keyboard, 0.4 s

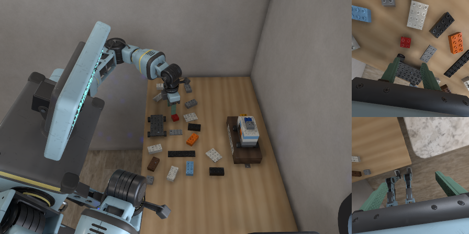R -108 770 295, 0 100 0, -6 0 -100, 110. L -20 954 922, -1 100 -1, 32 -1 -95, 48. Base. Camera 1066, 0 74 67, 100 0 0

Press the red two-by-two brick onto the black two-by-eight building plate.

L> d11 f51 w20 q4
